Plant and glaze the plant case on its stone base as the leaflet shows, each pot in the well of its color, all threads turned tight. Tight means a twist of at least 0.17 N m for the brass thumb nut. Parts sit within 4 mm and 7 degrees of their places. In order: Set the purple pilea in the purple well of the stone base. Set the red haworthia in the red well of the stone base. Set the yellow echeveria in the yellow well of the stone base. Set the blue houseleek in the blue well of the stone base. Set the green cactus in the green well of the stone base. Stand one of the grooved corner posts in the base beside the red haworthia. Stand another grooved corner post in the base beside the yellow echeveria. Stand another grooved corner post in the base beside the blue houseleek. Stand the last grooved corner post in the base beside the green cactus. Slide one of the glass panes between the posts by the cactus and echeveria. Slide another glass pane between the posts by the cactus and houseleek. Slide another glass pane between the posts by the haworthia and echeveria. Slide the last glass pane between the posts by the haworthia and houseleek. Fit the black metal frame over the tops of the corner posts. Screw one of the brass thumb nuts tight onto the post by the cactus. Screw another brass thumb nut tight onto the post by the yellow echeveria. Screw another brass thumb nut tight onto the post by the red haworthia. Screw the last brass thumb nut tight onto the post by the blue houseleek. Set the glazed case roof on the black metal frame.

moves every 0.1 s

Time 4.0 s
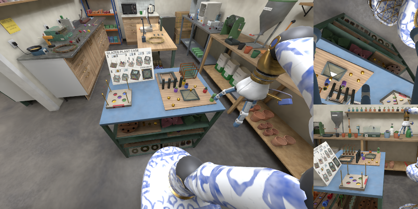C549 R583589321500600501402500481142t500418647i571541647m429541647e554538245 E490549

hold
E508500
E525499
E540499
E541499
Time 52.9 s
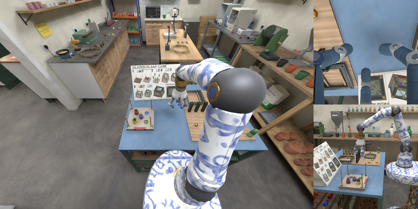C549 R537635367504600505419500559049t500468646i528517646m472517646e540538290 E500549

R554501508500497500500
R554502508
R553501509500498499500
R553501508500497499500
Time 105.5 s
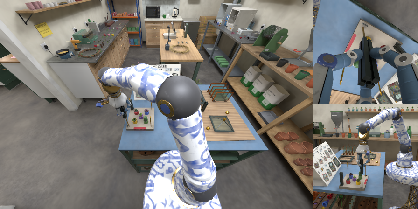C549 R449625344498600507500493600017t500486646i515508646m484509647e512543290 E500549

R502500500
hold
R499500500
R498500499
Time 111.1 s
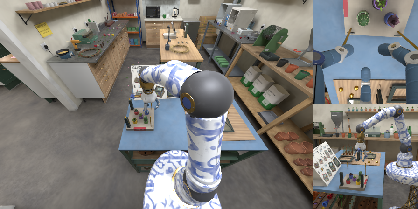C549 R492632357501600504546496589046t500470646i527515646m473516647e525538288 E500549

R551503515500519499500t500499501
R551502515500519500500
R550502515500519500500
R550502515500520499500
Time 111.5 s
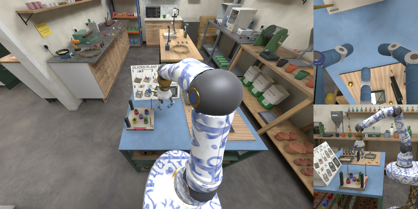C549 R514633364502600503570496572047t500469647i527515646m473516647e529538289 E500549

R551503516500520499500
R551503516500519499500
R551502515500519499500
R550502515500519499500
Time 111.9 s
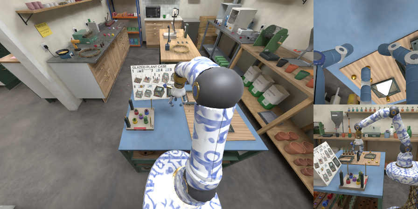C549 R536634371503600502587496549047t500469647i527515646m473516647e533540294 E500549

R551503515500518499500
R550503515500517499500
R551502515501517499500
R551502515501516499500
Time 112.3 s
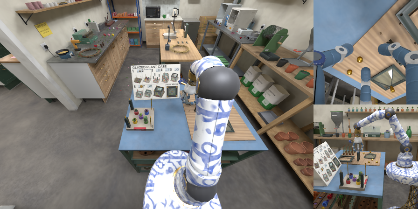C549 R558635378504600501597496524047t500469647i527515646m473516647e538543302 E500549

R550503515501514499500
R548503515501513499500
R541505513500511500500
R532508510500508500500
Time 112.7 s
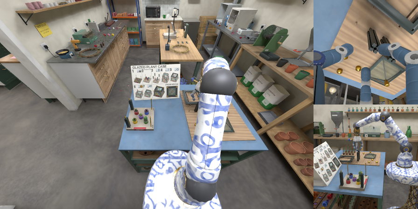C549 R575636383504600500600496508047t500469647i527515646m473516647e544550311 E500549

R519511506501504499500
R508511502501502499500
R501507500
R500502500
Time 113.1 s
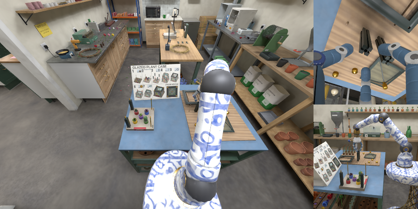C549 R581641385505600500600495504047t500469647i527515646m473516647e546553314 E500549

hold
hold
hold
R500506500t500502500i498499500m502499500
R500514500t500504499i497498499m504498499
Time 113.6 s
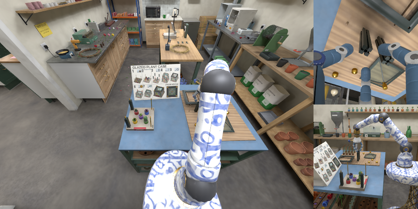C549 R581642385505600500600495504046t500469647i527515646m473515647e546553314 E500549

R499521500t500502500i499499500m502499500
R499525500i499500500
R500526500
R500525500
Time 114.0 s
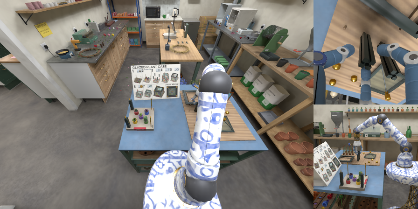C549 R581652385505600500600495504042t500471647i525515646m475514646e547556317 E500549

R500520499
R500512500
R500506500
hold
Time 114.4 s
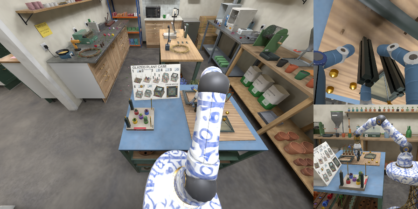C549 R581658385505600500600495504042t500471647i525515646m475514647e547558319 E500549

hold
hold
Rt500506500i497498501m504497500
hold
Rt500506500i496497500m504497500
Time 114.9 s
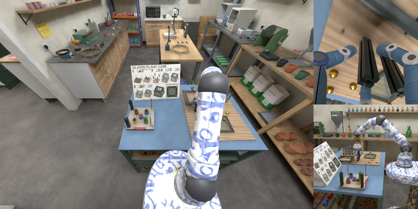C549 R581658385505600500600495504038t500474647i524514647m477513647e547558319 E500549

Rt500506500i495497500m504498500
Rt500506500i495497500m504498500
Rt500506500i495497500m504498500
Rt500506500i495497500m504498500
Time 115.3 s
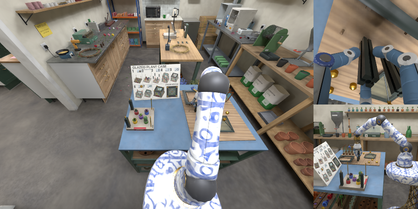C549 R581658385505600500600495504024t500482647i518511647m482510647e547557319 E500549

Rt500506500i495497500m505498500
Rt500506500i499499500m501500500
Rt500503498i496498498m504498498
Rt500505497i491495495m508495496
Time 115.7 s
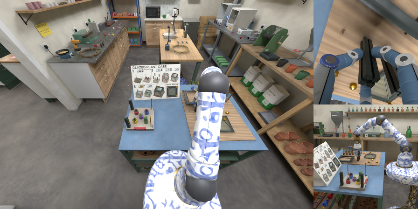C549 R581658385505600500600495504019t500487648i517509648m483510647e547557319 E500549

Rt500508495i486493492m513492493
R500496500i486493493m514492493
R500490500m513494493
R499482500
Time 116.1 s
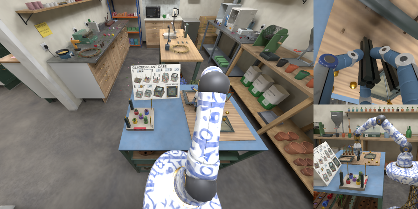C549 R581656385505600500600495504016t500488646i515508646m484508646e547557319 E500549

R497474500
R487470500500501500500m513495494
R472471500
R460475500
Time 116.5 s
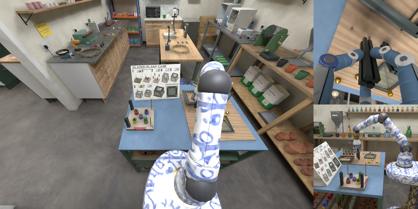C549 R574645385505600500600495503016t500488646i515508646m484508646e543552314 E500549

R454479501
R452482501
R450483501
R449483500
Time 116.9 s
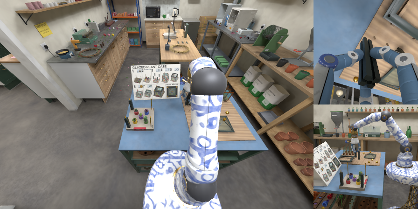C549 R554636385505600500600495503016t500488646i515508646m484508646e535548309 E500549

R449484500500501500500i486495493
R450484501
R449483501
R450483501
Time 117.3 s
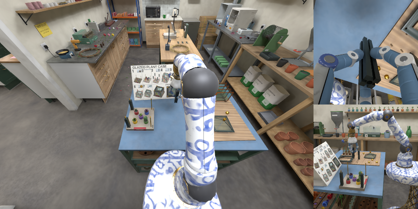C549 R532629385505600500600495502016t500488646i515508646m484508646e528547306 E500549

R450483501
R450484501m514496493
R450484501
R450484501500501500500
